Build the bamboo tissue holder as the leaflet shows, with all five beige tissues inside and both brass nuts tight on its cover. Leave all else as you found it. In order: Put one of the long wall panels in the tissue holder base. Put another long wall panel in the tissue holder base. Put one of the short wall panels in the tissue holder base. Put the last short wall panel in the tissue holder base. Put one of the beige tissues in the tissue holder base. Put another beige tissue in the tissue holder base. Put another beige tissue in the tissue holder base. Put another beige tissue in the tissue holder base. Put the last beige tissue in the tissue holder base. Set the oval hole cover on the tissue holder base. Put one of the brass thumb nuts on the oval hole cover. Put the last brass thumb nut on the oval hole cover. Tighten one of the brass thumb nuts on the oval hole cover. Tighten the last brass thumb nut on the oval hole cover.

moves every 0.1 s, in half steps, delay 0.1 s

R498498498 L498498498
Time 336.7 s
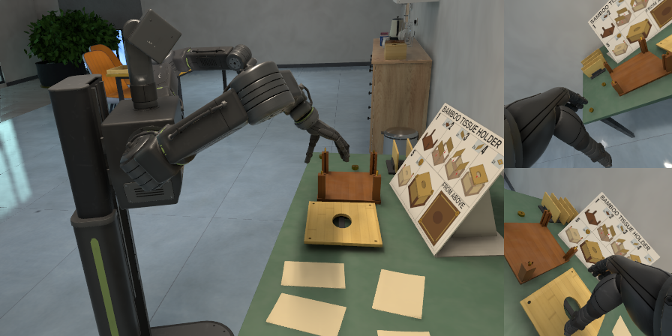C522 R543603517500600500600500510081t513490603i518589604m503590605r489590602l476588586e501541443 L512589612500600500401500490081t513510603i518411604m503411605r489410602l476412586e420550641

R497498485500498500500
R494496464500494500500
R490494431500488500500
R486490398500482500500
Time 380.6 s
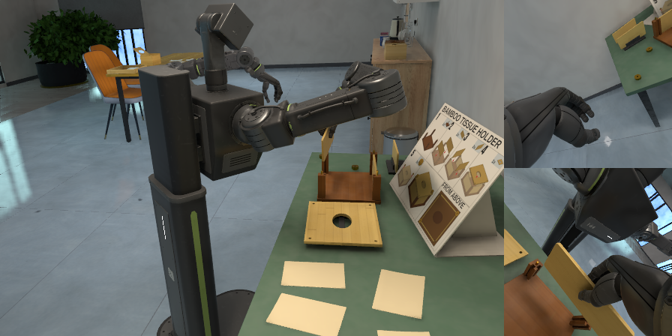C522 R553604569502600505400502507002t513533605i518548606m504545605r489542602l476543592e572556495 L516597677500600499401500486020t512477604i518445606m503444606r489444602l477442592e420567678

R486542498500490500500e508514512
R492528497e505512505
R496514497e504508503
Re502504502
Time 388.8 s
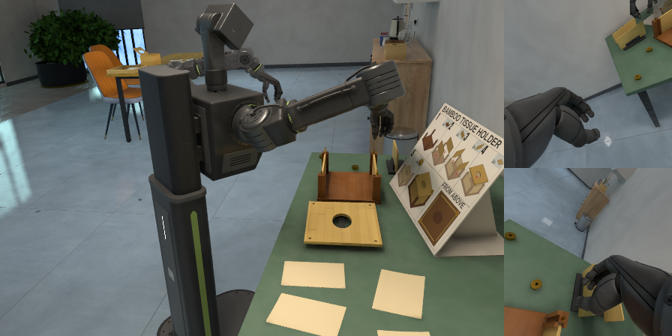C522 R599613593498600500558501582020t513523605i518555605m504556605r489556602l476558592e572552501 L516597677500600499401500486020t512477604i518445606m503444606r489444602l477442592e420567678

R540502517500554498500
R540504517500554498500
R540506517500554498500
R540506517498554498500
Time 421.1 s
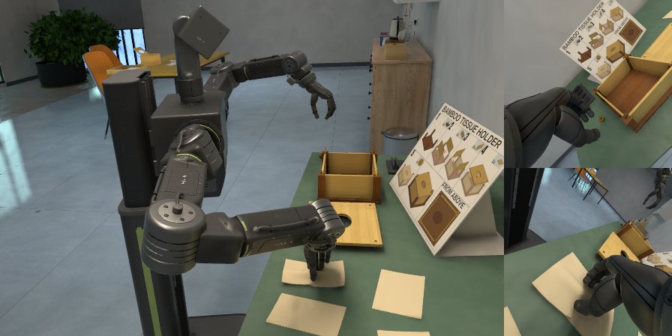C522 R525645453500600500507500600029t513518605i517559605m503559605r490557602l477562592e462585397 L555597605500600499407500537020t512477604i518445606m503444606r489444602l477442592e472567654

Rt500505500i500496500m500495500r500494500l500496500
Rt500505500i500494500m500495500r500494500
Rt500505500i500494500m500495500r500494500l500496500
Rt500505500i500494500m500495500r500494500l500495500
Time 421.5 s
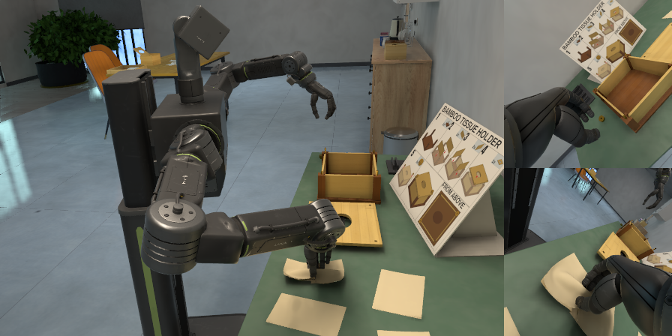C522 R525645453500600500507500600018t513524605i517554606m504553605r490550603l477558592e462585397 L555597605500600499407500537020t512477604i518445606m503444606r489444602l477442592e472567654

Rt500505500i500494500m500495500r500494500l500494500
Rt500505500i500494500m500495500r500494500l500494500
Rt500505500i500494500m500495500r500494499l500494500
Rt500506500i500493500m500495500r500494499l500494500
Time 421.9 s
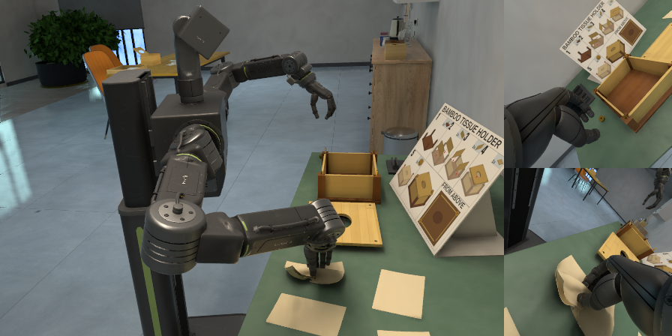C522 R525645453500600500507500600006t513529605i517548606m504547605r490543603l477551592e462585397 L555597605500600499407500537020t512477604i518445606m503444606r489444602l477442592e472567654

Rt500506500i500493499m500495500l500494499
Rt500506500i500493499m500495500r500498500l500494499
Rt500507499i500494498m500495499l500494500
Rt500508498i500495499m500498499l500495500
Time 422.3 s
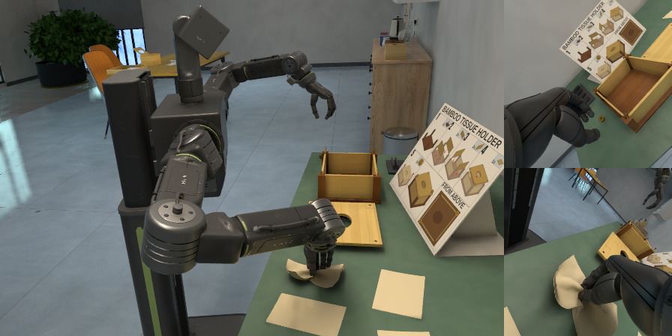C522 R525645453500600500507500600000t513533606i518544606m503541606r489538602l476544591e462585397 L555597605500600499407500537020t512477604i518445606m503444606r489444602l477442592e472567654

Rt501516494i499491497m500496498
R498504500t502524490i498486495m501494497
R498494500t502526489i498485494
R498474500m501494497
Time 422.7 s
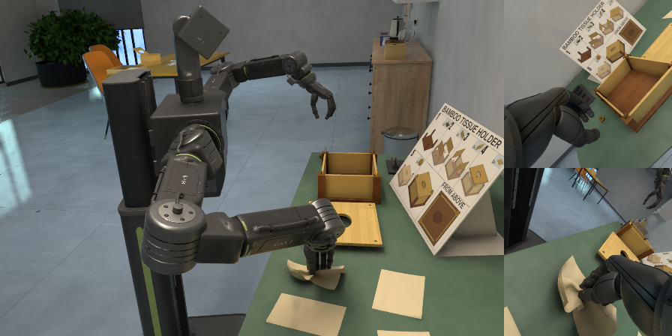C522 R525645453500600499507501600000t513534606i518543606m504541606r489538602l476540592e462585397 L555597605500600499407500537020t512477604i518445606m503444606r489444602l477442592e472567654

R498442500
R498408500
R501388508
R506382525
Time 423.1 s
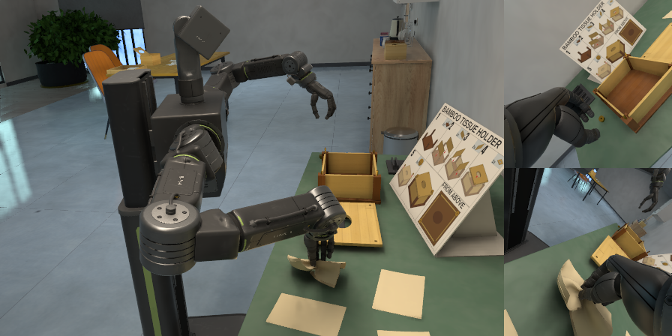C522 R525636453500600500507500600000t513534606i516544606m504541606r489538602l476540592e460585397 L555597605500600499407500537020t512477604i518445606m503444606r489444602l477442592e472567654

R513396539
R518418548
R515446541
R509470528502500500500
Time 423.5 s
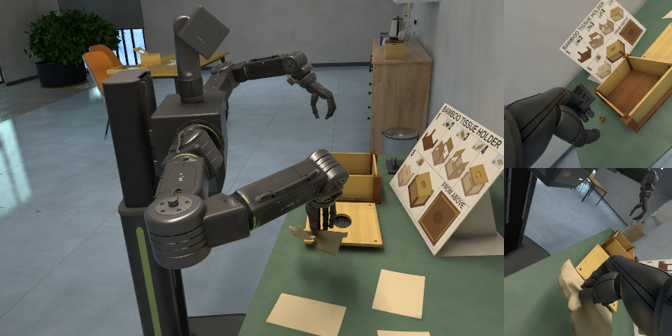C522 R527621458500600499507501600000t513534606i516544606m504541606r489538602l476540592e465583397 L555597605500600499407500537020t512477604i518445606m503444606r489444602l477442592e472567654

hold
hold
hold
hold
R506496521500506500500
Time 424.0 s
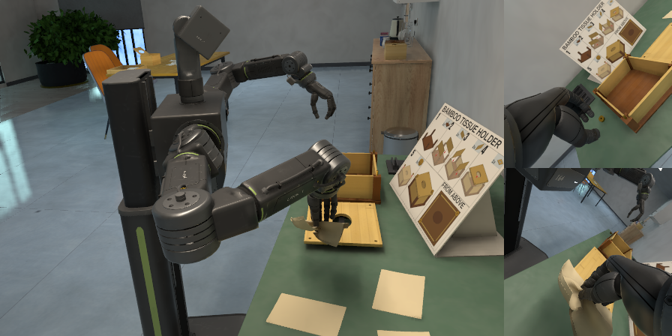C522 R528618461500600500507500600000t513534606i516544606m504541606r489538602l476540592e468581397 L555597605500600499407500537020t512477604i518445606m503444606r489444602l477442592e472567654

R518492546500514500500
R534486581500524500500
R548482610500534500500
R554480629500538498500e618436531
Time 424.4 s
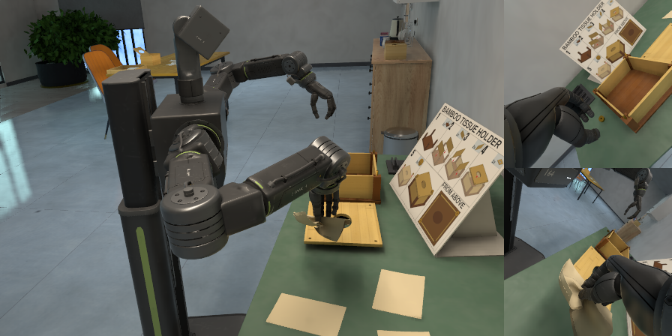C522 R530617466500600500513500599000t513534606i516544606m504541606r489538602l476540592e473578397 L555597605500600499407500537020t512477604i518445606m503444606r489444602l477442592e472567654

R557480638502542498500e626424545
R556478640502542498500e633422562
R556478642502544498500e633422576
R558476644503544496500e631420596
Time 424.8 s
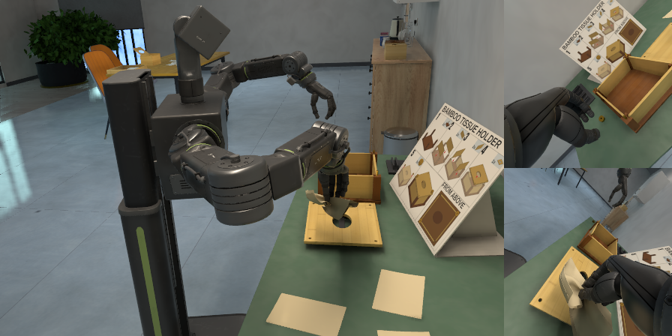C522 R541614489499600499536502593000t513534606i516544606m504541606r489538602l476540592e497564406 L555597605500600499407500537020t512477604i518445606m503444606r489444602l477442592e472567654

R558478644503544496500e624422611
R558478644503542496500e616426626
R558478644503542496500e606436637
R560482645503544496500e594444645
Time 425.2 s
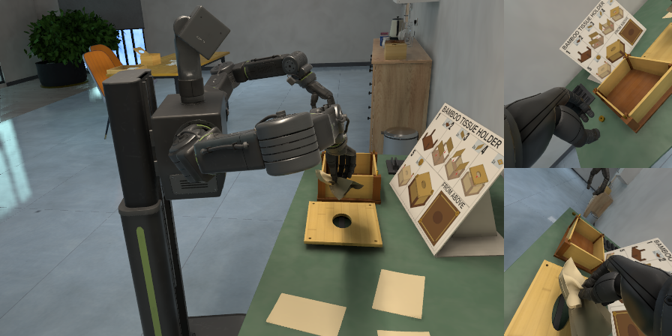C522 R550611511499600499557502582000t513534606i516544606m504541606r489538602l476540592e516553425 L555597605500600499407500537020t512477604i518445606m503444606r489444602l477442592e472567654

R560486643503544496500e583458651
R560492643503544496500e573472659
R560496643503544496500e562484663
R560502643503544496500e551494670
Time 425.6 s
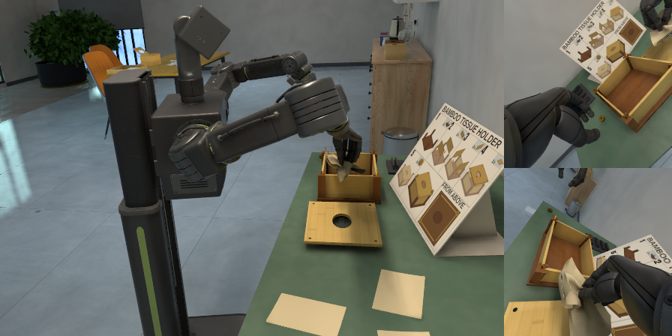C522 R558609531499600499572502569000t513534606i516544606m504541606r489538602l476540592e526548443 L555597605500600499407500537020t512477604i518445606m503444606r489444602l477442592e472567654

R558508640503544496500e539504667
R549508622503538496500e524510649
R537506598503530496500e515514622
R524504561502520498500
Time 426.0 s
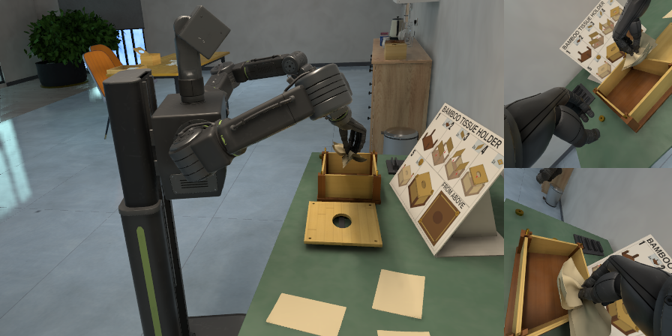C522 R567610552499600499586501551000t513534606i516544606m504541606r489538602l476540592e532547468 L555597605500600499407500537020t512477604i518445606m503444606r489444602l477442592e472567654

hold
hold
hold
hold
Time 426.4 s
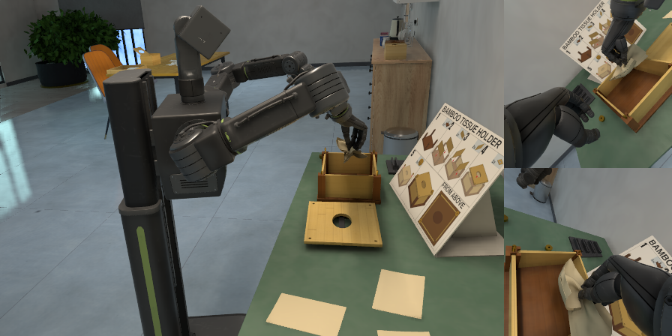C522 R570611560499600500590501544000t513534606i516544606m504541606r489538602l476540592e533548477 L555597605500600499407500537020t512477604i518445606m503444606r489444602l477442592e472567654

R498498500500500498500
hold
hold
hold
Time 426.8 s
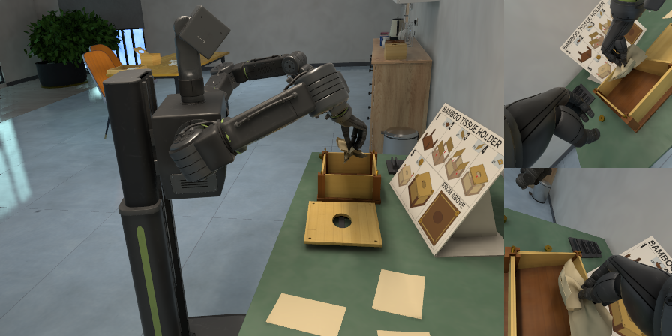C522 R570611560500600500590500544000t513534606i516544606m504541606r489538602l476540592e533548477 L555597605500600499407500537020t512477604i518445606m503444606r489444602l477442592e472567654

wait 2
R498518498
R498540498
R499572496
R499596496e518548515
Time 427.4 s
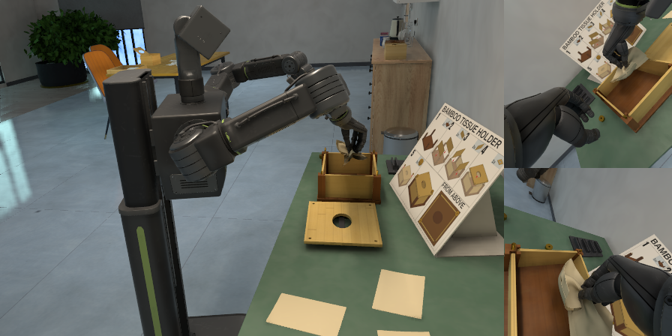C522 R570614560500600500590500544000t513534606i516544606m504541606r489538602l476540592e533549478 L555597605500600499407500537020t512477604i518445606m503444606r489444602l477442592e472567654

R499614496e519558518
R497618495e517558519
R496606497e515560517
R496584497t502524489e514560511
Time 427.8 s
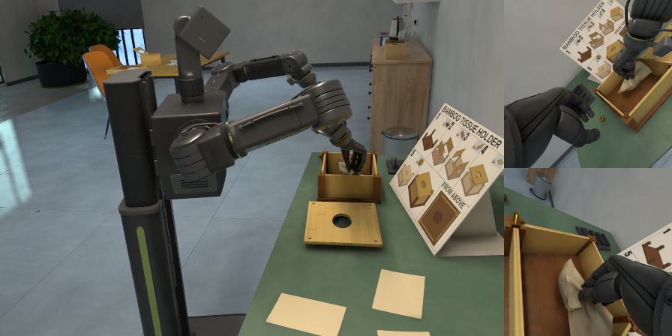C522 R570633560500600500590500544000t513534606i516544606m504541606r489538602l476540592e537559480 L555597605500600499407500537020t512477604i518445606m503444606r489444602l477442592e472567654

R496554497t501516493i501491497m499499498r499505501l499505501e510544502
Rt500500498i502504500m499510500r499515502l499513501e506528501
Rt499488499i502513500m499514500r499516500l500518501
R498502498t499486499i501511499m500513500r501514499
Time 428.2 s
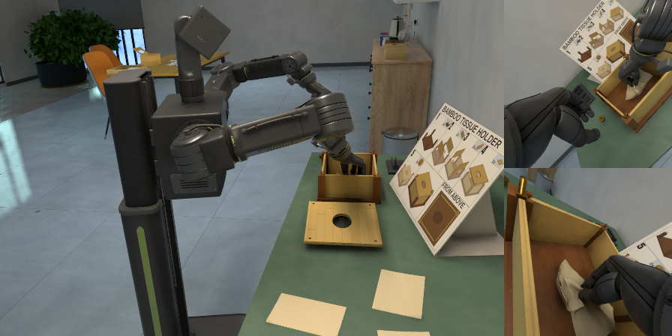C522 R570640560500600500590500544000t513533605i517545606m503545605r488547603l475548593e538564481 L555597605500600499407500537020t512477604i518445606m503444606r489444602l477442592e472567654

Ri500513499m500510500l501506499
Rt500494500i500506499m500505500r501505500l501504499
Rt500499500r500502500
hold
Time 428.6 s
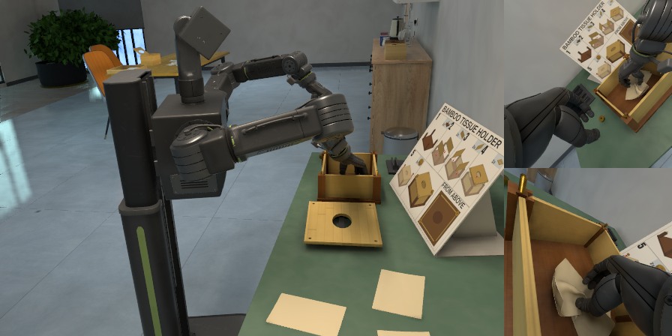C522 R570640560500600500590500544025t512521604i518558605m503557605r490558602l477559592e538565481 L555597605500600499407500537020t512477604i518445606m503444606r489444602l477442592e472567654

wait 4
R498498498
hold
hold
R496474497t500494500i500505500m500506500r500506500l500505500
R498448498t500493500i500507500m500507500r500507500l500507500
R499408496
R498384489e483434479
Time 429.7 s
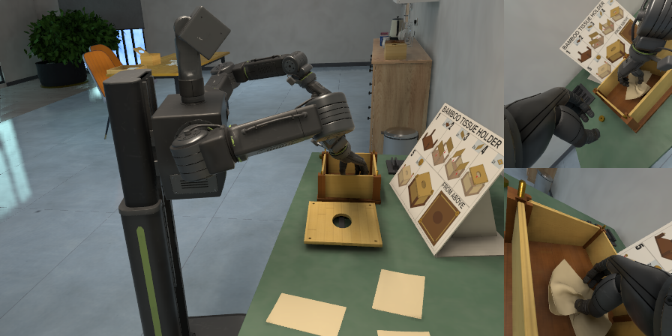C522 R570637560500600500590500544032t512517604i518562605m503562606r489562602l477564592e538563480 L555597605500600499407500537020t512477604i518445606m503444606r489444602l477442592e472567654

R497386461500498500500
R493408424500494500500
R494440387500490500500
R492468362500488502500e473478363
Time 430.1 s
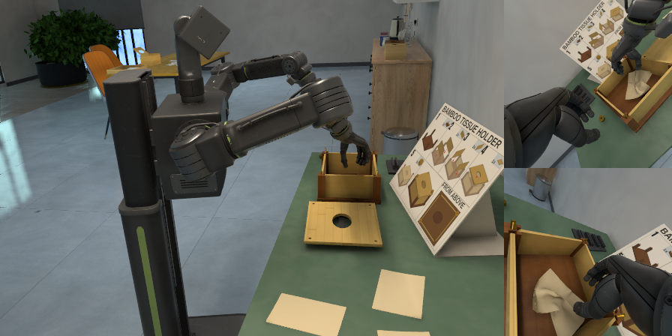C522 R570621555501600500590499544038t512514604i518565605m503565606r489565602l477567592e535554473 L555597605500600499407500537020t512477604i518445606m503444606r489444602l477442592e472567654

R492488348500488502500e465492356
R491500344500488502500e456500356
R491506344500488502500
R491510344500488502500
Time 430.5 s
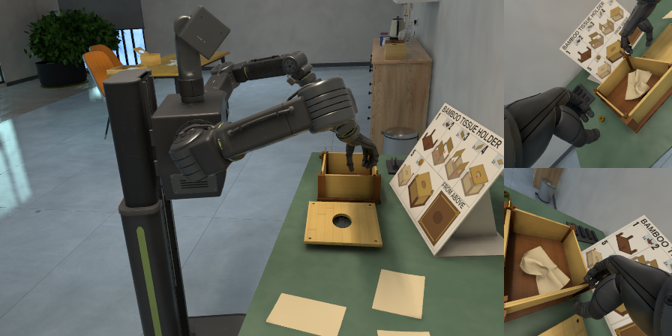C522 R570617534501600500587499550038t512514604i518565605m503565606r489565602l477567592e531551451 L555597605500600499407500537020t512477604i518445606m503444606r489444602l477442592e472567654

R491516344500488502500
R491520344498488502500e423530375
R491524346498488500500e415532383
R491526346498488500500e409536393
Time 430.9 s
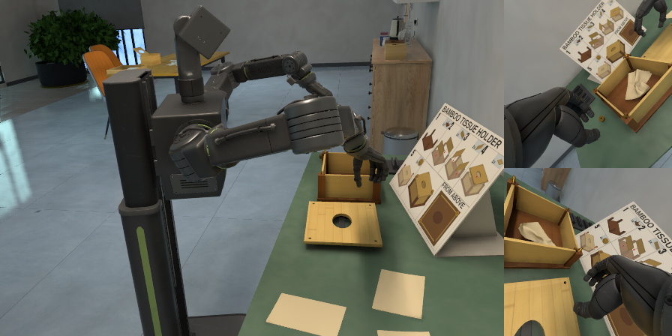C522 R569619510500600501583500555038t512514604i518565605m503565606r489565602l477567592e521555429 L555597605500600499407500537020t512477604i518445606m503444606r489444602l477442592e472567654

R491528346500488502500e406546400
R491528346500488502500e403558408
R491528346500488502500e404566420
R491528346500488500500e404564432
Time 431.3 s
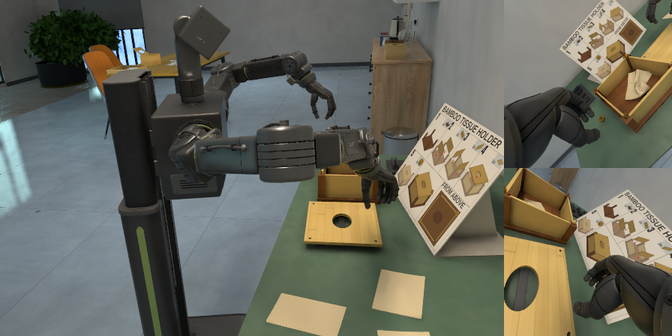C522 R569623486500600500579500561038t512514604i518565605m503565606r489565602l477567592e507561413 L555597605500600499407500537020t512477604i518445606m503444606r489444602l477442592e472567654

R491528346500488500500e408554445
R493526346498488500500
R492526348498488500500
R492528350498488500500
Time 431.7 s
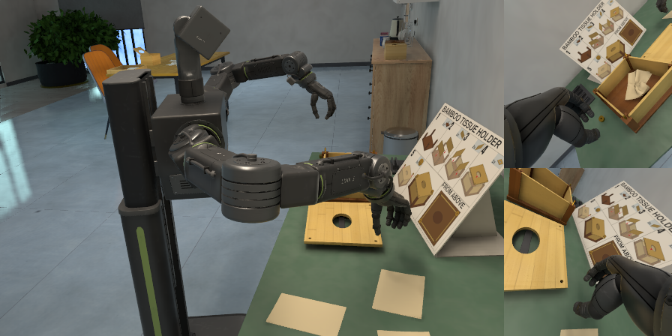C522 R568628459500600501575500566038t512514604i518565605m503565606r489565602l477567592e489572401 L555597605500600499407500537020t512477604i518445606m503444606r489444602l477442592e472567654

R493534357500488500500
R492540371498490500500
R494546410498492500500
R495546448
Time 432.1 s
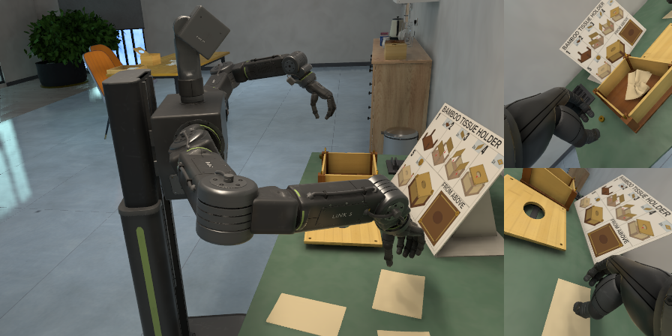C522 R567632440500600501571500570038t512514604i518565605m503565606r489565602l477567592e483576399 L555597605500600499407500537020t512477604i518445606m503444606r489444602l477442592e472567654

R498534479
hold
hold
hold
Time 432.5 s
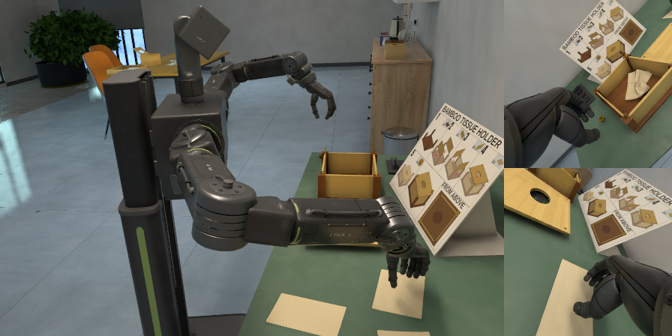C522 R567639433500600500570500572038t512514604i518565605m503565606r489565602l477567592e482578399 L555597605500600499407500537020t512477604i518445606m503444606r489444602l477442592e472567654

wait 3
R498498502
R497498504
hold
hold
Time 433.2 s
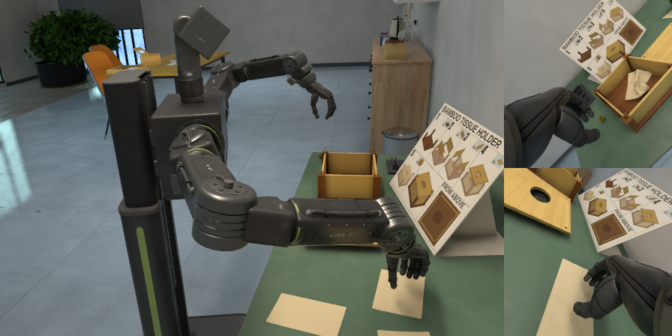C522 R567639433500600500570500572038t512514604i518565605m503565606r489565602l477567592e482578399 L555597605500600499407500537020t512477604i518445606m503444606r489444602l477442592e472567654

hold
R498506500
R498514500
R498524500
R498532500
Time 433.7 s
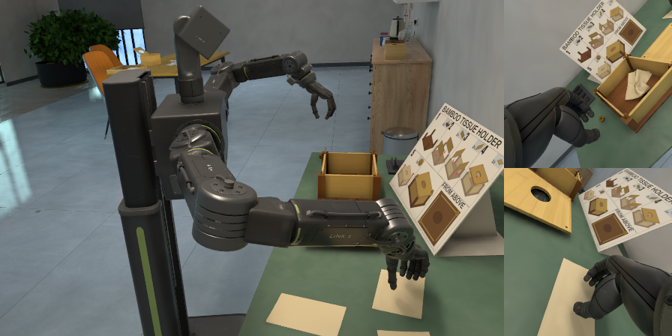C522 R567640434500600500570500572038t512514604i518565605m503565606r489565602l477567592e482578399 L555597605500600499407500537020t512477604i518445606m503444606r489444602l477442592e472567654

R498532500
R500526500
R498516500
R498508502
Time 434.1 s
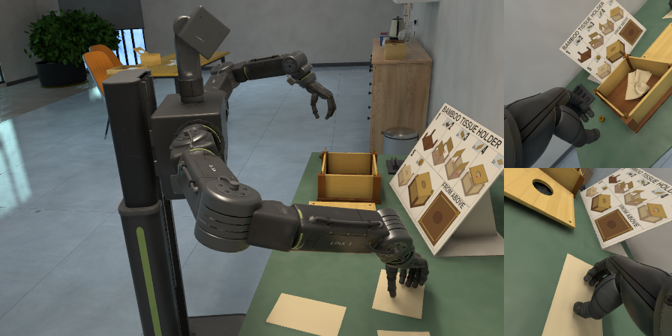C522 R567645434500600500570500572038t512514604i518565605m503565606r489565602l477567592e484579399 L555597605500600499407500537020t512477604i518445606m503444606r489444602l477442592e472567654

hold
Rt500503500i500497500m500497500r500497500l500498500
Rt500506500i500495500m500495500r500495500l500496500
Rr500495500l500496500
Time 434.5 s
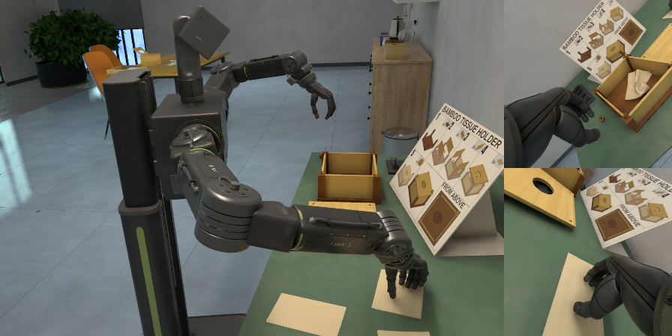C522 R567645434500600500570500572035t512515604i518563605m503563605r489563602l477566592e484579399 L555597605500600499407500537020t512477604i518445606m503444606r489444602l477442592e472567654

Ri500495500m500495500r500495500l500495500
Rt500504500i500495500m500495500r500495500l500495500
Rm500495500r500495500l500495500
Rt500504500i500495500m500495500r500495500l500495500
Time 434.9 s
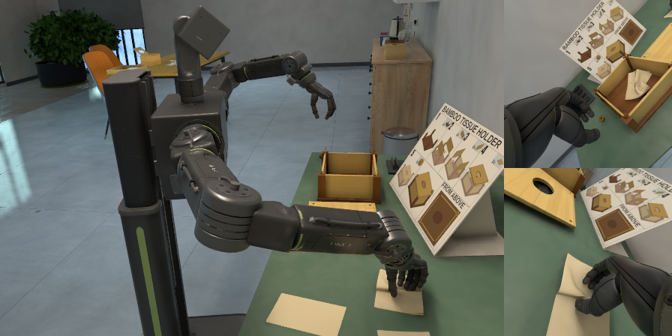C522 R567645434500600500570500572024t512521604i518557605m503557605r489557602l477560592e484579399 L555597605500600499407500537020t512477604i518445606m503444606r489444602l477442592e472567654

Rt500504500i500495500m500495500r500495500l500495500
Rt500504500i500495500m500495500r500495500l500494500
Rt500504500i500495500m500495500r500495500l500494500
Rt500504500i500495500m500495500r500495500l500494500
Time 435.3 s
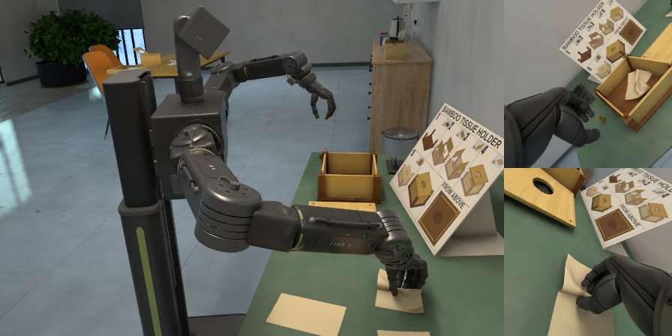C522 R567645434500600500570500572014t512525604i518552605m503551605r489551602l476553592e484579399 L555597605500600499407500537020t512477604i518445606m503444606r489444602l477442592e472567654

Rt500505500i500495500m500495500r500495500l501494500
Rt500505500i500495500m500495500r500495500l501494500
Rt500505500i500495500m500495500r500494500l500494500
Rt500505500i500495500m500495500r500494500l500494500
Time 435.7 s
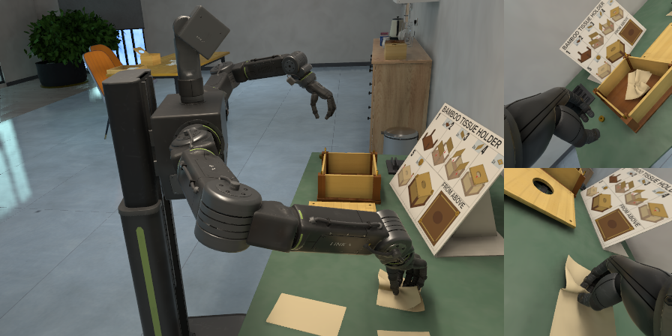C522 R567645434500600500570500572003t512530605i517546605m503545605r489545602l477546592e484579399 L555597605500600499407500537020t512477604i518445606m503444606r489444602l477442592e472567654

Rt500505500i500495499m500495500r500494500l500495500
Rt500506500i500494499m500495500
Rt500507499
Rt501512496i499493498m500496498
